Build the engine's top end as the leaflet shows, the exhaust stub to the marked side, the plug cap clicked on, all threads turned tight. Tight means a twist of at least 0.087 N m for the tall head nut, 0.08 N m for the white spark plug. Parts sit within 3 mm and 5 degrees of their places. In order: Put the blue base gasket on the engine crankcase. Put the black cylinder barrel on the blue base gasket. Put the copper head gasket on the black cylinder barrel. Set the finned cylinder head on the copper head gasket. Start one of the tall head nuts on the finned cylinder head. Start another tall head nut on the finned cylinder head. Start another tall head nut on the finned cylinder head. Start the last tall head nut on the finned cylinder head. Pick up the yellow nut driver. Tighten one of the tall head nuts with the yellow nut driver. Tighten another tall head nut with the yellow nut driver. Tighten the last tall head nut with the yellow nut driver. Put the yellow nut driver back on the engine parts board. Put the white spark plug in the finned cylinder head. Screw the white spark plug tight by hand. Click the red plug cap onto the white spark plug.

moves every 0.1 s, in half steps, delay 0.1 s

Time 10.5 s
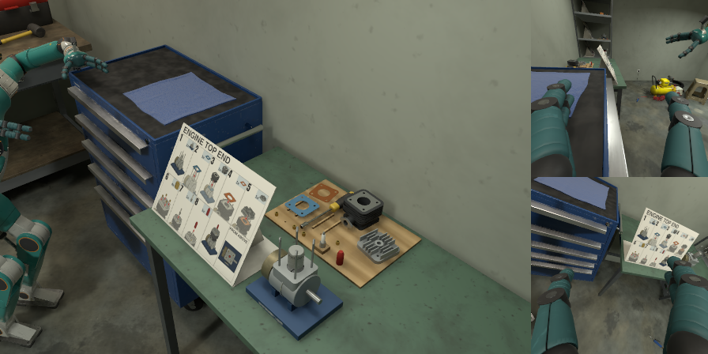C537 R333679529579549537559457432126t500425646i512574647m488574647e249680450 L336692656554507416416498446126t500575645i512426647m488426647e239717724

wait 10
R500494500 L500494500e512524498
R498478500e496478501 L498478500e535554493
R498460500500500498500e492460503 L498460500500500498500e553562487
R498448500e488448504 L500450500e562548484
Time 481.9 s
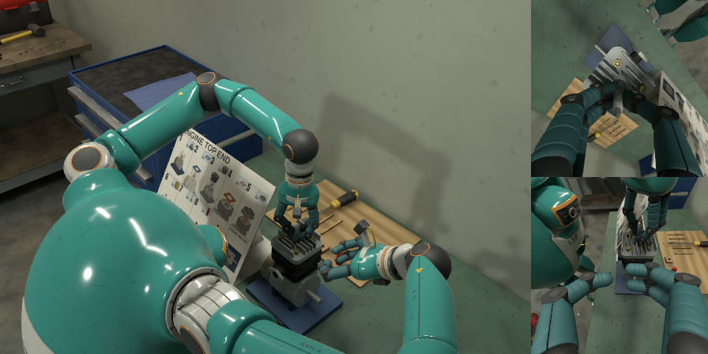C537 R534685419442556559571500570015t500483629i512516630m488516631e541645315 L518698450500600500401500516004t500512645i512489646m488492645e468637507

L501492498t500502500i500497500m500497500
Lt500511500i500488500m500487501
Lt500513499i500488500m500484501
Li500492501m500488501
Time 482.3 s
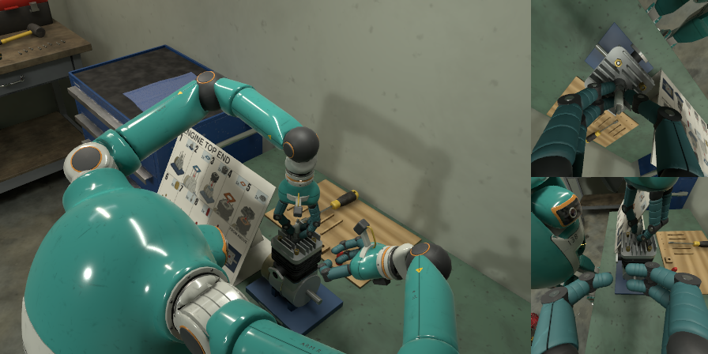C537 R534685419442556559571500570015t500483629i512516630m488516631e541644315 L518696450500600500401500515014t500517646i512484646m488487646e468636506

Lt500503500i500498500m500495500
hold
Lt500505503i500493502m500493502
Lt500521505i500478504m500477505
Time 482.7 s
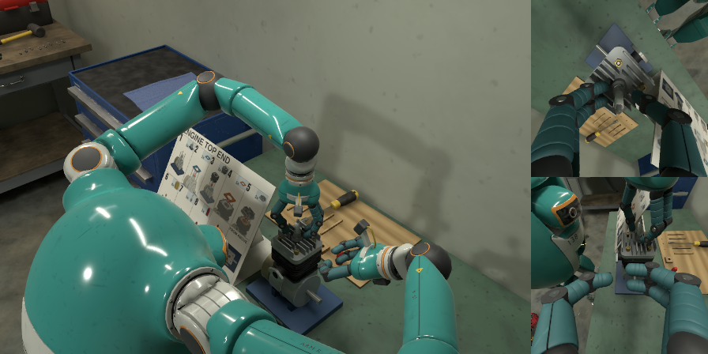C537 R534685419442556559571500570015t500483629i512516630m488516631e541644315 L518696450500600500401500515032t500526645i512477647m488476646e468636506

Lt500536503i500460502m500465503
Lt500539498i500460498m500459497
Lm500471495
Lt500515496i500485496m500484496
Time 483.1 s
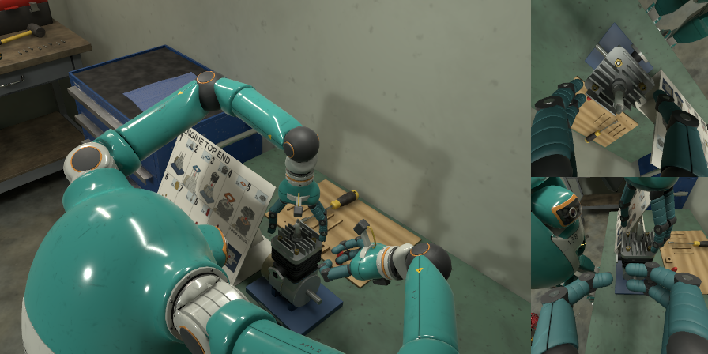C537 R534685419442556559571500570015t500483629i512516630m488516631e541645315 L518696450500600500401500515111t500564648i512436649m488436649e468636506

Lt500509497i500493498
hold
Lt500502500
L500500500500492500500t500493501i500505500m500505500
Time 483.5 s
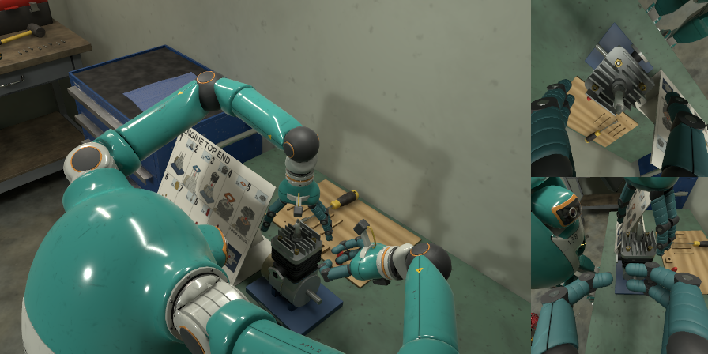C537 R534685419442556559571500570015t500483629i512516630m488516631e541645315 L518696450500600500401500515126t500576645i512426646m488427646e468636506

L500500500500462500500t500486500i500512500m500512500
L500500500500432500500t500488500i500512500m500512500e495482496
L500498500499418498500t500491500i500511500m500511500
L500500500499416498500t500494500i500511500m500511500
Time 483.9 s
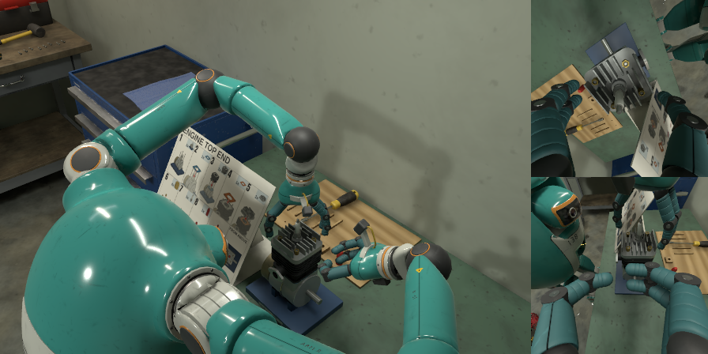C537 R534685419442556559571500570015t500483629i512516630m488516631e541645315 L518696450500600500402500481107t500563646i512438647m488439647e468634506

L501500498499418498500t500495500i500511500m500511500
L501500498500418500500t500495500i500511500m500511500
L500500500498416499500t500493499i500511497m500511496e494476492
L500500500499416498500t500492500i500512493m500512492
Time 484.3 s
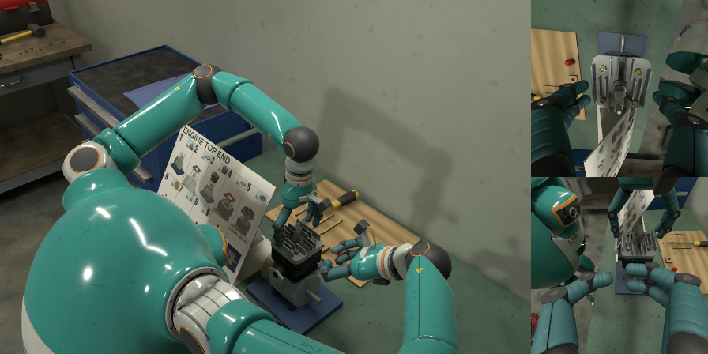C537 R534685419442556559571500570015t500483629i512516630m488516631e541645315 L518696449500600500431500428087t500556646i512452647m488452647e467631505

L500498500499416498500t500491500i500513487m500513485
L500500500498416499500t500491497i500512487m500512488
L502500501500418500500t500491493i500510491m500510492
L502498501500418500500t500491490i500510496m500510497e496476486
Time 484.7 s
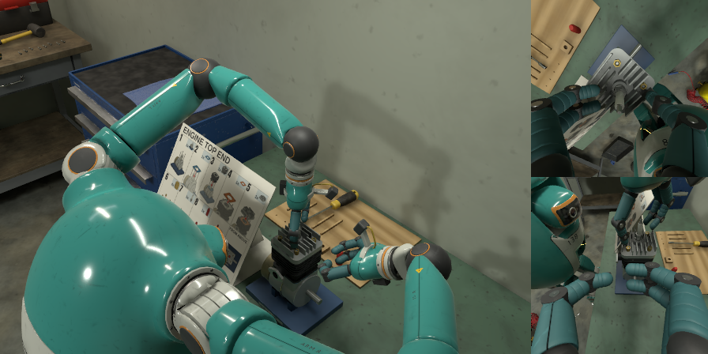C537 R534685419442556559571500570015t500483629i512516630m488516631e541645315 L518697450500600499486499401058t500544644i512469633m488469632e466626503

L501498498499416498500t500488487i500506499m500506499
L501500498499416498500t500489490i500505500m500505500
L500500500498416499500t500492494i500505500m500505500
L502500501498416499500t500494498i500505500
